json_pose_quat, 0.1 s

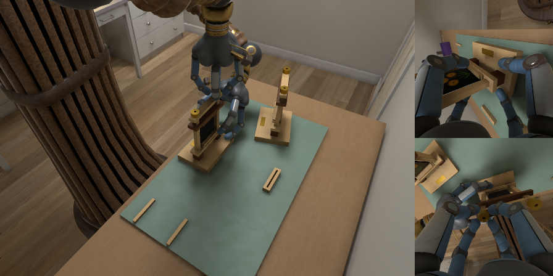R 465 50 234, 0 0 -100, -95 -32 0, 32, tips 0 -26 179, 26 0 179, 0 26 179, -25 0 179. L 462 46 77, -14 -81 -57, -63 52 -58, 89, tips 0 54 178, 54 0 178, 0 -54 179, -55 0 179. Base. Camera 714 -577 720, -29 64 -72, 92 40 -2
{"right": {"position": [0.465, 0.050, 0.234], "rotation": [0.001, -0.814, 0.581, -0.001], "gripper": 0.032, "thumb": [0.000, -0.026, 0.179], "index": [0.026, 0.000, 0.179], "middle": [0.000, 0.026, 0.179], "ring": [-0.025, 0.000, 0.179]}, "left": {"position": [0.462, 0.046, 0.077], "rotation": [0.211, 0.268, -0.846, 0.410], "gripper": 0.089, "thumb": [0.000, 0.054, 0.178], "index": [0.054, 0.000, 0.178], "middle": [0.000, -0.054, 0.179], "ring": [-0.055, 0.000, 0.179]}, "base": [0.000, 0.000, 0.000]}

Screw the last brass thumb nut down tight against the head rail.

{"right": {"position": [0.466, 0.050, 0.234], "rotation": [0.000, -0.920, 0.392, -0.001], "gripper": 0.030, "thumb": [0.000, -0.024, 0.179], "index": [0.024, 0.000, 0.179], "middle": [0.000, 0.024, 0.179], "ring": [-0.023, 0.000, 0.179]}, "left": {"position": [0.461, 0.047, 0.070], "rotation": [0.215, 0.268, -0.845, 0.410], "gripper": 0.096, "thumb": [0.000, 0.061, 0.180], "index": [0.055, 0.000, 0.178], "middle": [0.000, -0.055, 0.179], "ring": [-0.075, 0.009, 0.181]}}
